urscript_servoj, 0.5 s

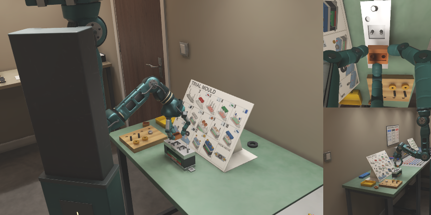R joints 41 -10 129 -24 -81 -149, 272 -234 136, 4 -8 -100, -23 97 -8, 32, tips 0 -25 152, 25 14 152, -17 10 151. Torso joints 831. Base. Camera -829 -498 746, 88 26 -39, 25 -97 -7
servoj([0.7236, -0.1692, 2.2521, -0.4102, -1.4075, -2.5997])
rq_move(199)
set_thumb([0.000, -0.025, 0.152])
set_index([0.025, 0.014, 0.152])
set_middle([-0.017, 0.010, 0.151])
set_torso([0.831])
set_base([0.000, 0.000, 0.0000])

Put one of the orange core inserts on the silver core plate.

servoj([0.8121, -0.1274, 2.1356, -0.3618, -1.3627, -2.7174])
rq_move(225)
set_thumb([0.001, -0.011, 0.146])
set_index([0.009, 0.000, 0.144])
set_middle([-0.007, 0.007, 0.147])
